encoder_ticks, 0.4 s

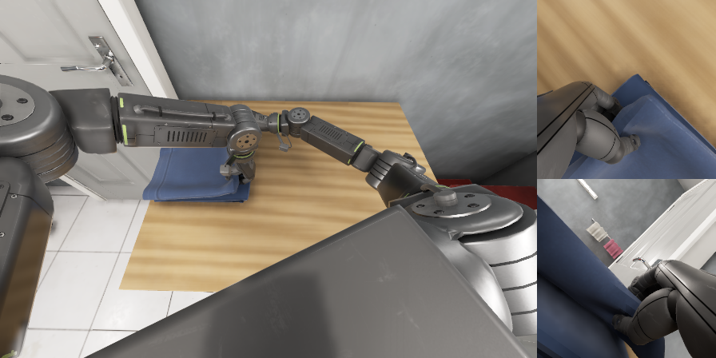R joints 32 41 -42 82 134 -37 -91, 583 -129 62, 39 61 -69, 29 62 72, 5, tips 14 32 103, 18 50 105, 4 50 105, -11 47 103, -24 47 92. L joints 99 -4 -115 91 93 -69 -24, 425 -52 62, 35 60 -72, 30 65 70, 6, tips 13 -33 103, 17 -51 104, 4 -52 104, -10 -50 102, -23 -50 92. Torso joints 687. Base. Camera 116 -30 542, 47 -21 -86, -41 -91 0
2416,2516,1574,2977,3578,1631,1010,5,14,32,103,18,50,105,4,50,105,-11,47,103,-24,47,92,3171,2008,736,3082,3104,1258,1769,6,13,-33,103,17,-51,104,4,-52,104,-10,-50,102,-23,-50,92,687,0,0,2048

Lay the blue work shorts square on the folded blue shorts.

2388,2519,1602,2966,3599,1605,972,0,14,44,98,18,41,102,4,45,103,-11,45,102,-24,47,92,3129,1989,762,3055,3068,1219,1778,0,15,-45,98,18,-45,103,3,-50,103,-10,-49,102,-23,-50,92,688,0,0,2048
